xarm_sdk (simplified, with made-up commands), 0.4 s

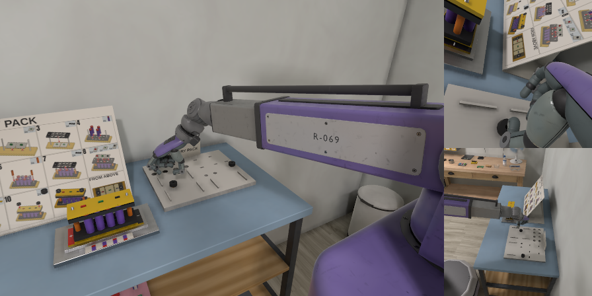R 703 196 884, 0 0 -100, 47 88 0, 16, tips 17 23 105, 17 72 105, 6 36 86, -8 31 78, -18 32 70. Base. Camera -9 408 1317, 79 -45 -42, -50 -87 0
arm.set_servo_cartesian([703.3, 196.3, 884.5, 179.9, 0.0, 152.1])
arm.set_gripper_position(146)
arm.move_thumb(16.8, 23.1, 104.6)
arm.move_index(16.9, 72.3, 105.2)
arm.move_middle(6.0, 35.8, 86.1)
arm.move_ring(-8.3, 31.1, 77.8)
arm.move_little(-18.3, 32.4, 70.1)
base.move(0.0, 0.0, 0.0)

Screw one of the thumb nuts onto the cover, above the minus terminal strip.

arm.set_servo_cartesian([711.4, 178.0, 857.7, 179.9, -0.2, 158.1])
arm.set_gripper_position(148)
arm.move_thumb(16.8, 23.0, 104.3)
arm.move_index(17.1, 72.2, 105.6)
arm.move_middle(6.1, 36.4, 86.5)
arm.move_ring(-8.4, 31.1, 78.4)
arm.move_little(-17.4, 32.5, 70.3)
base.move(0.2, -0.1, 0.0)
